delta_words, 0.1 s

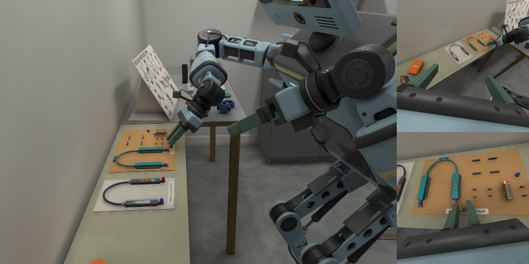R -96 476 1003, -65 74 -17, -24 0 97, 18. L 102 235 565, -64 59 50, 66 10 74, 110. Base. Camera 504, 0 41 91, 100 1 0

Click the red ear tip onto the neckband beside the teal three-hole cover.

R down 10 away 1 tipaway 0 L right 0
